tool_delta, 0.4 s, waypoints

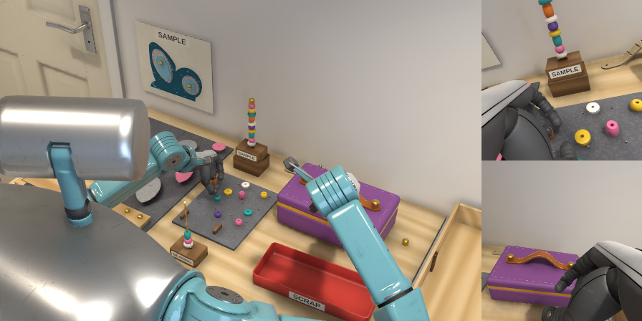R 158 805 903, -31 87 39, 78 0 63, 13, tips 15 27 124, 16 67 126, 6 44 74. L -57 996 1187, 40 91 -9, -22 0 -98, 14, tips 17 -27 106, 17 -67 107, 6 -43 74. Base. Camera 1026, 0 61 79, 100 0 0

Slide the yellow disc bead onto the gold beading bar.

R500500500500500500501t500500500i500500500m500500500 L513500516500508499501t500500500i500500500m500500500
